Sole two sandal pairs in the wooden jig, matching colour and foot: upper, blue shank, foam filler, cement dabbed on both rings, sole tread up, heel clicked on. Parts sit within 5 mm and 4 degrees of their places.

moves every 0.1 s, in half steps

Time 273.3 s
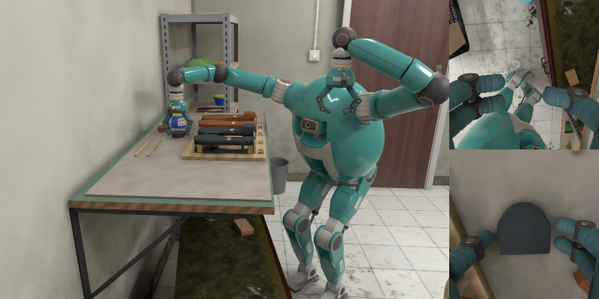C519 R446611625501600500402501521066t500458646i512541646m488540646e490554686 L589569532499600500402499521035t500527630i512474631m488474631e651546508

R500504500
hold
hold
R500500500501502502500t500504500i500496500m500496500
R500502500t500505500i500495500m500495500
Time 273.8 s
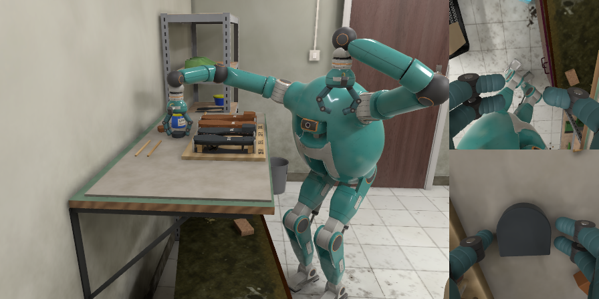C519 R446611625500600500402500521065t500458646i512540646m488540646e490554686 L589569532499600500402499521035t500527630i512474631m488474631e651547508

Rt500505500m500495500
Rt500505500i500495500m500495500
Rt500505500i500495500m500495500
Rt500505500i500495500m500495500
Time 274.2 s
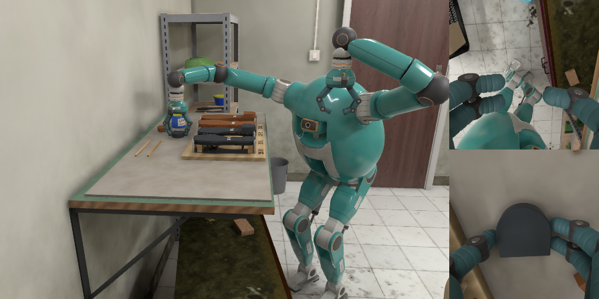C519 R446611625500600500402500522053t500464646i512534646m488534646e490554686 L589569532499600500402499521035t500527630i512474631m488474631e651547508

Rt500500499i500495500m500501500
Rt500512498i500492499m500492499
Rt500525493i500484496m500482496
R500498500t500534488i500476493m500474493
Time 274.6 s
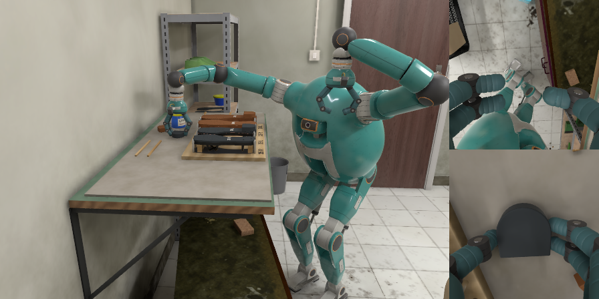C519 R446611625500600500402500522048t500467645i512532646m488533646e490554686 L589569532499600500402499521035t500527630i512474631m488474631e651547508

R502486499
R504470498500498500500t500532488i500474493m500473492
R514450488500492500500
R526434477500482500500
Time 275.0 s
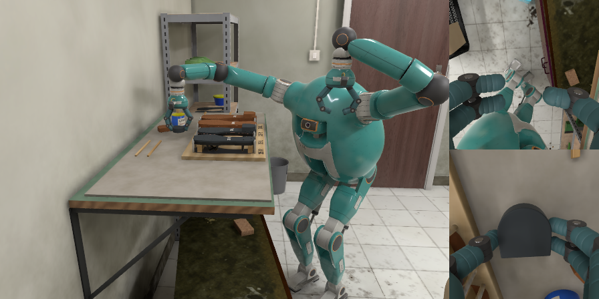C519 R448603624500600500402500517047t500468645i512532646m488532646e491552685 L589569532499600500402499521035t500527630i512474631m488474631e651547508

R538428466500474500500
R547432461500468500500
R555444454500462500500
R559458450500460500500e505478472
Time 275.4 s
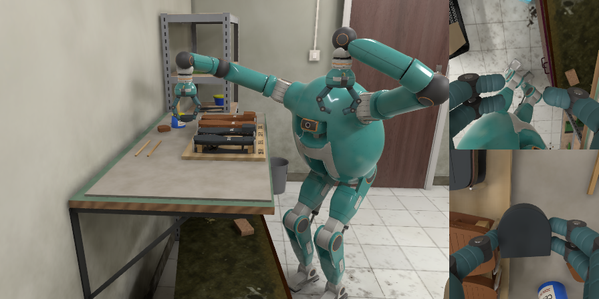C519 R459590614500600500400500491047t500468645i512532646m488532646e492547681 L589569532499600500402499521035t500527630i512474631m488474631e651546508

R562476446500458500500e505480472
R566488446500456500500e504484470
R566496446500456500500
R563500445501456497500
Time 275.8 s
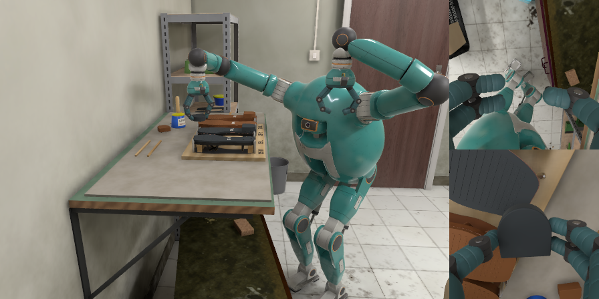C519 R473587603499600500408500460047t500468645i512532646m488532646e493544675 L589569532499600500402499521035t500527630i512474631m488474631e651547508

R562500443499456498500
R565500444500456500500
R565500444500456500500
R565500444500456500500e509494454
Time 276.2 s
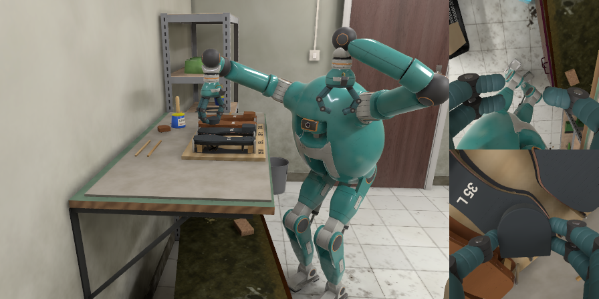C519 R487588590500600500427500432047t500468645i512532646m488532646e494544665 L589569532499600500402499521035t500527630i512474631m488474631e651546508

R563500445499456498500e512492450
R563498445499456498500e513494449
R565500444500456500500
R565500444500456500500
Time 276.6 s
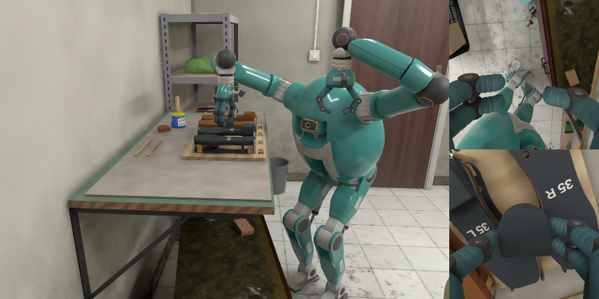C519 R502588578500600500454500411047t500468645i512532646m488532646e497542654 L589569532499600500402499521035t500527630i512474631m488474631e651546508

R564500447500456500500
R564502447500456500500
R559506450500458500500
R550512454497464499500e522502452
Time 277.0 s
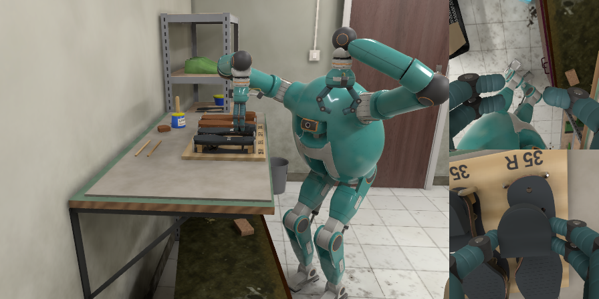C519 R515589567500600500485500401047t500468645i512532646m488532646e501543641 L589569532499600500402499521035t500527630i512474631m488474631e651546508

R532520471497478499500
R514522488500490500500
R504516498
hold
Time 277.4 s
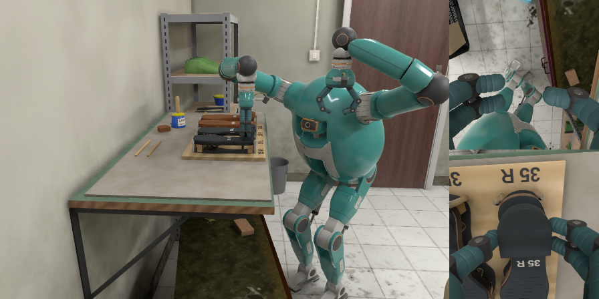C519 R518592564500600500492500400048t500468645i512532646m488533646e503545637 L589569532499600500402499521035t500527630i512474631m488474631e651546508

R500500500
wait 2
R501504502500498500500
R502508504
R502510504500498500500
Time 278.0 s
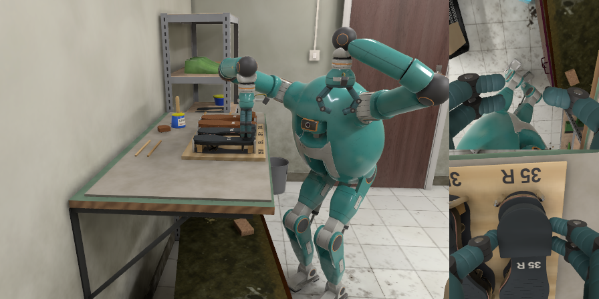C519 R519593565500600500493500400048t500468645i512533646m488533646e502545637 L589569532499600500402499521035t500527630i512474631m488474631e651546508

R501510502
R500510500
R500512500i500473492
R500512500
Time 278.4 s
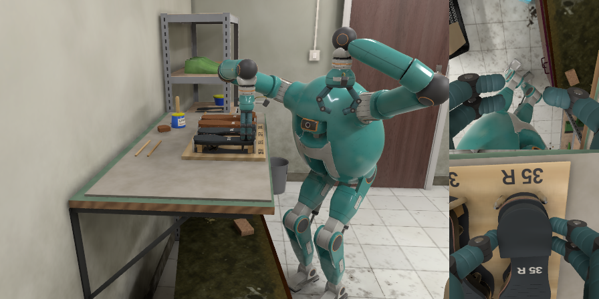C519 R519596565500600500493500400048t500468645i512533646m488533646e502546637 L589569532499600500402499521035t500527630i512474631m488474631e651546508

R500510500
hold
R500500500
hold
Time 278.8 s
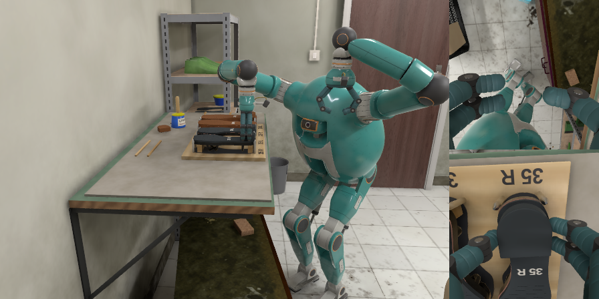C519 R519596565500600500493500400048t500468645i512532646m488533646e502547638 L589569532499600500402499521035t500527630i512474631m488474631e651546508

hold
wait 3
R500506500
R500512500
R500516500
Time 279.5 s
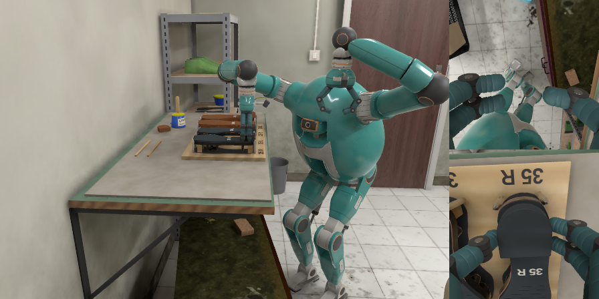C519 R519596565500600499493499400048t500468645i512532646m488533646e502547638 L589569532499600500402499521035t500527630i512474631m488474631e651546508

R500522500
R500524500
R500526500
hold
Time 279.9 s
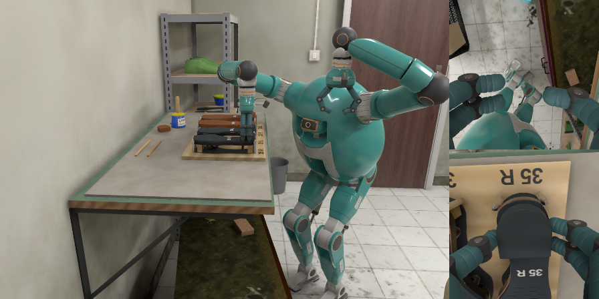C519 R519596565500600499493499400048t500467645i512532646m488532646e501547638 L589569533499600500402499521035t500527630i512474631m488474631e651546508

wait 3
R500516500
R500510500
R500504500
R500500500
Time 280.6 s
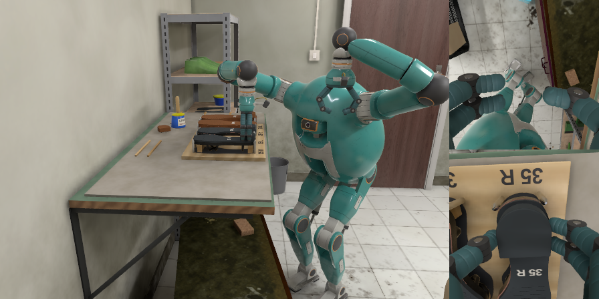C519 R519596565500600499493499400048t500467645i512532646m488532646e501547638 L589569532499600500402499521035t500527630i512474631m488474631e651546508

R500498500
hold
hold
Rt500517496i500487498m500486498
R500498500t500499500i500499500m500499500
